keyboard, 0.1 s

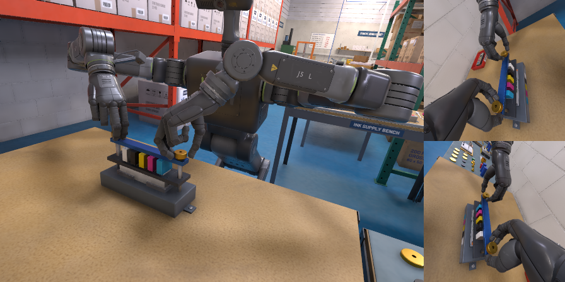R -216 220 551, 0 100 1, 53 1 -85, 30, tips 15 24 125, 24 69 126, 6 69 126, -10 40 61, -21 39 55. L -47 220 464, 1 100 -1, 99 -1 10, 28, tips 14 -25 124, 24 -68 125, 6 -68 125, -10 -40 60, -22 -40 54. Base. Camera 1161, 3 38 93, 100 -9 0

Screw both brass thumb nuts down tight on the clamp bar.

R> q10 x1 L> q10 little 0 0 2
